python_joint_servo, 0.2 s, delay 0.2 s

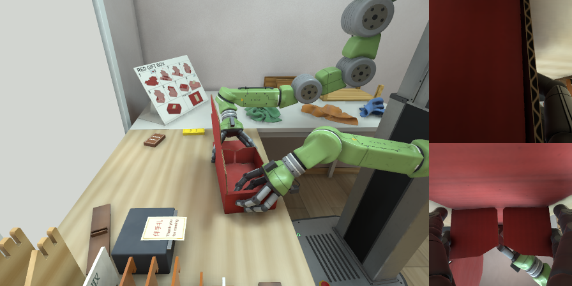R joints 11 -6 59 35 93 -122 -146, 516 -89 810, 0 79 -62, -100 0 1, 126, tips 18 -78 145, 18 78 145, -18 78 144, -18 -78 144. L joints -14 -45 62 80 0 -57 -56, 538 134 820, 77 1 -64, -1 100 0, 22, tips 18 18 147, 18 -20 147, -18 -18 147, -18 18 147. Torso joints 660. Base. Camera 662 552 1258, -9 -85 -51, -99 12 -1
right.servo_j([0.200, -0.099, 1.037, 0.612, 1.622, -2.125, -2.546])
right.gripper.move(0.126)
right.move_thumb(0.018, -0.078, 0.145)
right.move_index(0.018, 0.078, 0.145)
right.move_middle(-0.018, 0.078, 0.144)
right.move_ring(-0.018, -0.078, 0.144)
left.servo_j([-0.244, -0.787, 1.089, 1.398, 0.009, -1.002, -0.972])
left.gripper.move(0.022)
left.move_thumb(0.018, 0.018, 0.147)
left.move_index(0.018, -0.020, 0.147)
left.move_middle(-0.018, -0.018, 0.147)
left.move_ring(-0.018, 0.018, 0.147)
torso.move(0.660)
base.move(0.000, 0.000, 0.000)

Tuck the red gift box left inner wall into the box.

right.servo_j([0.199, -0.097, 1.036, 0.610, 1.623, -2.127, -2.548])
right.move_thumb(0.018, -0.077, 0.145)
right.move_index(0.018, 0.077, 0.145)
right.move_middle(-0.018, 0.043, 0.153)
right.move_ring(-0.018, -0.039, 0.152)
left.servo_j([-0.225, -0.788, 1.105, 1.390, 0.052, -1.037, -0.994])
left.gripper.move(0.021)
left.move_thumb(0.019, 0.016, 0.146)
left.move_index(0.018, -0.019, 0.147)
left.move_middle(-0.018, -0.012, 0.147)
left.move_ring(-0.018, 0.016, 0.146)
